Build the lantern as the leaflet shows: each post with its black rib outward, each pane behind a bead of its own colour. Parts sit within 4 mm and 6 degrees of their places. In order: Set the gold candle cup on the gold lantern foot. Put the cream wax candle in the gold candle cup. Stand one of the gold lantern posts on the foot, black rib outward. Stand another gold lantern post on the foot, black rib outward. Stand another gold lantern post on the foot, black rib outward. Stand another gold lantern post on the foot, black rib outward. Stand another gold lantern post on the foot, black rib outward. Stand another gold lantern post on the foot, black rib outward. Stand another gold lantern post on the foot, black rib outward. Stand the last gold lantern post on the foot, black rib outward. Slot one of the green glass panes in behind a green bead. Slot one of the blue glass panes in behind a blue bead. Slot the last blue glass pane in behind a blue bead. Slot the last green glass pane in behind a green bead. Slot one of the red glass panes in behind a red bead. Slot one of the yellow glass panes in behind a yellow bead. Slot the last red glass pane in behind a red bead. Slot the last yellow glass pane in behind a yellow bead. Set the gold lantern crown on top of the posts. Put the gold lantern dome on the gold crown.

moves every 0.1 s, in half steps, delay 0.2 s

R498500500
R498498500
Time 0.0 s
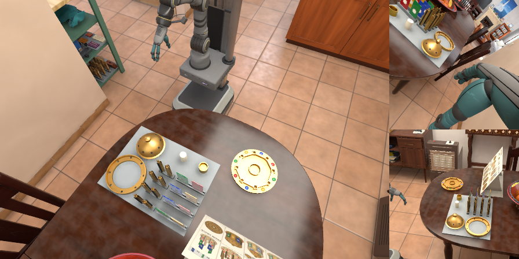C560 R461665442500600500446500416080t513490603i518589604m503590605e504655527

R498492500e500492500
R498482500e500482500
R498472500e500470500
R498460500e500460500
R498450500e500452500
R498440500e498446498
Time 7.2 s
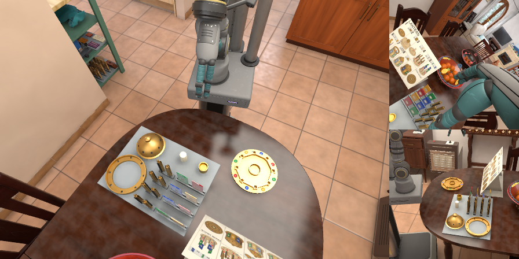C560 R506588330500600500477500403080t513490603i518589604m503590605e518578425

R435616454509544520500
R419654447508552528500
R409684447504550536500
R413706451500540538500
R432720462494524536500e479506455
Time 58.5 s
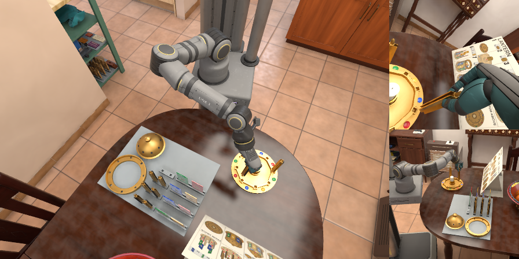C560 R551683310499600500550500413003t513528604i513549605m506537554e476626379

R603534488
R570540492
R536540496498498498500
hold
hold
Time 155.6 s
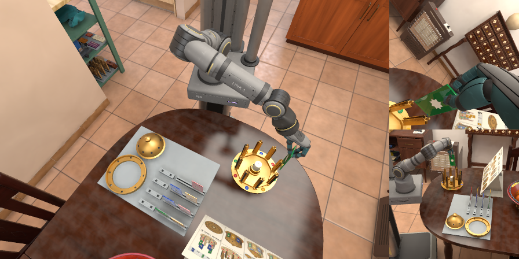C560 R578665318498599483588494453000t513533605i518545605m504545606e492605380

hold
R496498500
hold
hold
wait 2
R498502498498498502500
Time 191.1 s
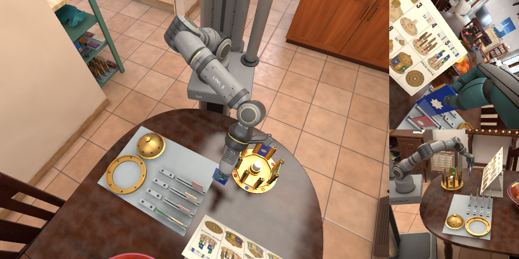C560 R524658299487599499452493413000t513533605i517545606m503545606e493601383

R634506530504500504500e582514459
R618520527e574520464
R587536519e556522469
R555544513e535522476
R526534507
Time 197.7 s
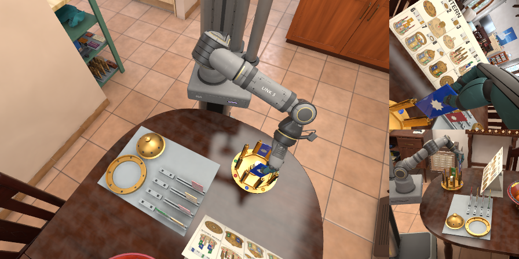C560 R556669305482598499458491410000t513534605i517545606m503545606e509606373

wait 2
R498502498
R498506498
R500508496
R502508496
R504504496
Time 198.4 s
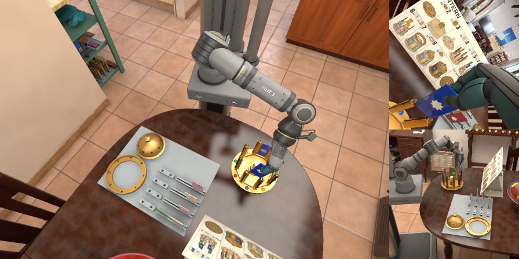C560 R556669305482598498458491410000t513534605i517545606m503545606e509606373

R504504498
R502504498i500494497
R500508500
R498510500
R498514502
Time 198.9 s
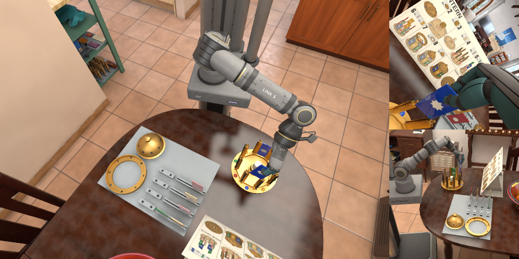C560 R556670304482598498458491410000t513533605i518545606m503545606e510607372

hold
hold
hold
hold
R486510505500502494500
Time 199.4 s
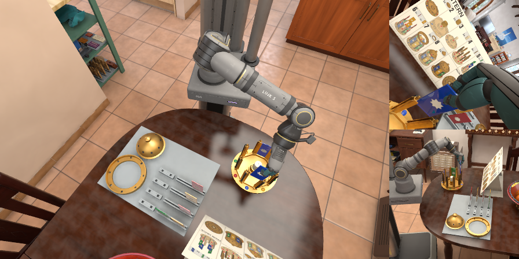C560 R557672304482598498458491410000t513533605i518545605m503545606e510607372

R479522511499502488500
R473544514497502482500
R477562513495502482500e462512500
R482580509495502486500e471526490
R488590505495500490500e485536481
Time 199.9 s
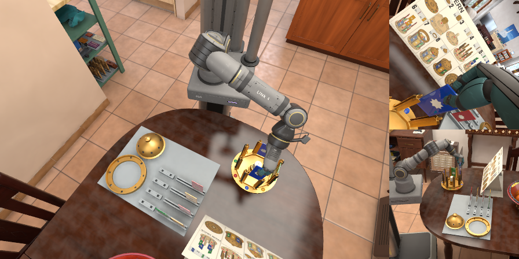C560 R554678306489599497457492410000t513533605i518545605m503545606e505607373

R494590502498500494500e495538478
R496582502e503536480
R498562502e505530484
R498544502
R498524500
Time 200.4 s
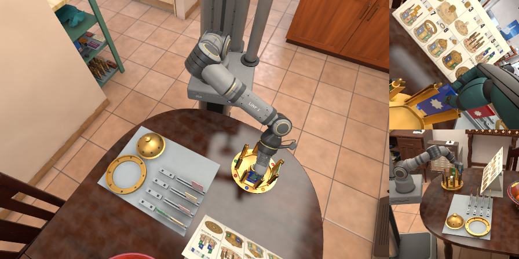C560 R553694307493600495456493411000t513533605i518545605m503545606e504614369

R498512500
Ri499495498m501495497
hold
hold
Rt500507498i500496499m500497499
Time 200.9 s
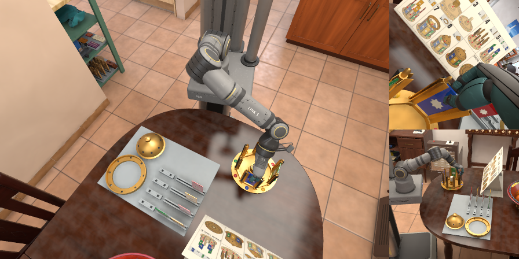C560 R552698307494600495456493411000t513533605i518545605m504544605e504616368

Rt500502500i500499500m500499500
Rt500499500i500501500m500501500
Rt500499500m500501500
Rt500498499i500502499m500502499
Rt500498500i500503500m500503500
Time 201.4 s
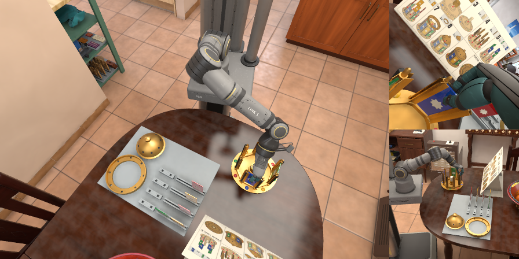C560 R552698307494600495456493411001t513532605i518546606m504545606e504616368

Rt500495500i500506500m500506500
Rt500493500i500507500m500508500
hold
hold
hold
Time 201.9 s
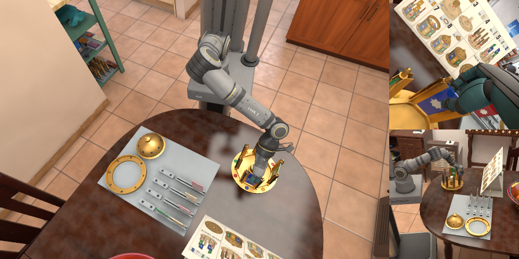C560 R552698307493600495456493411015t513526605i518553605m504554605e504616369

hold
R500494500
R500476500
R500450500
R498416500
R492392498e484452531
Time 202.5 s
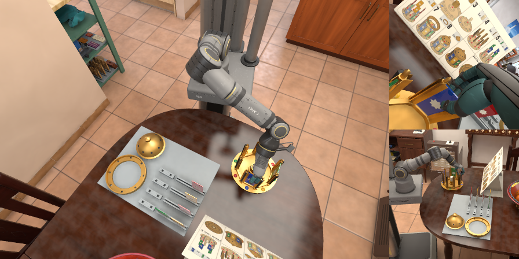C560 R553696307493600495456493411018t513524605i518554605m504555605e504616369

R467388490
R439404479
R402442468500502500500
R377480459500502498500e438492534
R361508452e433506528
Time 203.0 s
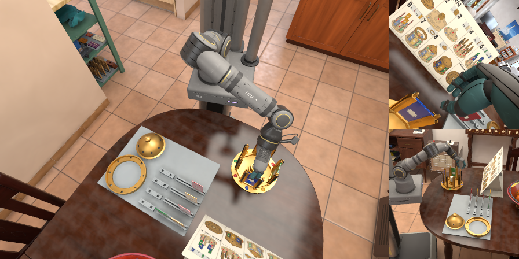C560 R548678305494600495456493411018t513524605i518554605m504555605e500607375

R355522450500502498500e433516524
R355526450498502498500e439520522
R353528450498504498500e443526519
R355528450e449530515
R353528450e453534511
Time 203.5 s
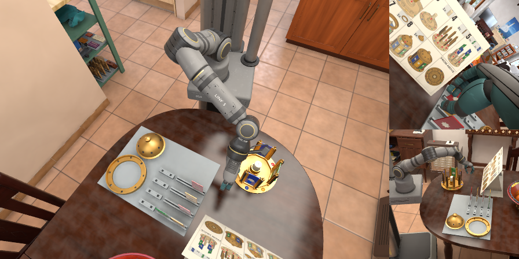C560 R519680295495600495454493411018t513524605i518554605m504555605e486608381

R353528450498502498500e456538509
R353530450e460544504
R355528450498502498500e466550500
R355528450e472554494
R363526454498502498500e477556489
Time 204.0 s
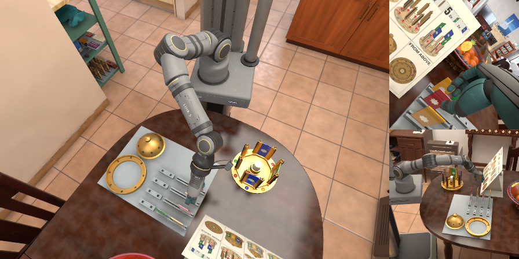C560 R494685286496600495453493412018t513524605i518554605m504555605e479614383

R373526457e483558487
R398528466498502500500e489554487
R427528476
R457522486
hold
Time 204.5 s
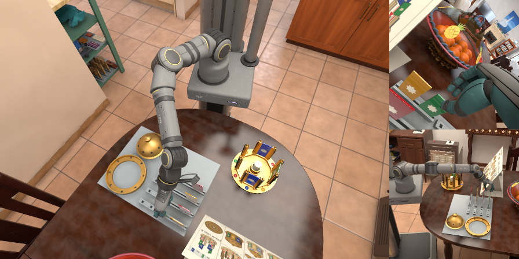C560 R468691277497600494452493413018t513524605i518554605m504555605e475626380

hold
hold
hold
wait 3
R502500500
hold
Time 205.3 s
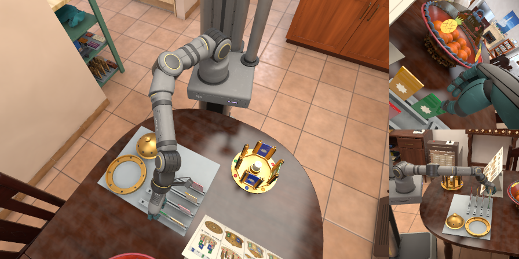C560 R466692276496600494452493413018t513524605i518554605m504555605e475628380

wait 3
R498508500t500504500i500499500m500499500
R498518502t501511497i500494498m500497499
R498534502t500504499i500499500m500499500
R498546502t500499500i500499500m500498500
R500548502500502500500i500501501
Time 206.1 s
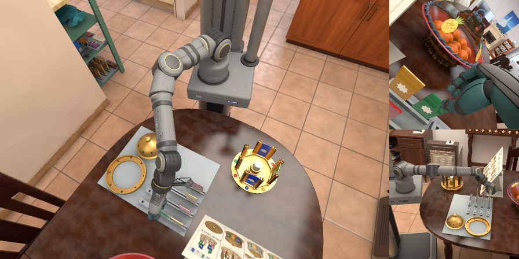C560 R466694276496600494452493413009t513530604i518551604m504553605e475629379

R500544500
R500530500
hold
hold
hold
